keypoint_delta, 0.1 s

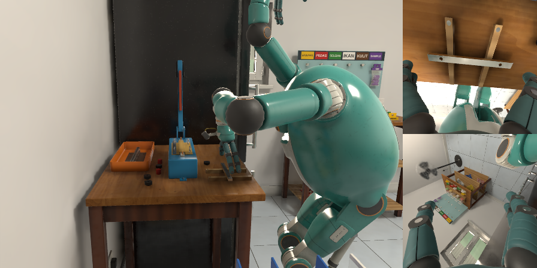R 389 -243 1413, 55 71 43, -73 66 -16, 126, tips 0 -75 146, 12 74 147, -12 74 147. L 97 336 1034, 11 99 2, -15 0 99, 126, tips 0 99 128, 12 -99 131, -12 -99 131. Base. Camera 381, 0 21 98, 100 -1 0

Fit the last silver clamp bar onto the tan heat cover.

R500500500t500500500 L499510502500500500500500500t500500500i500500500m500501500 B500500500
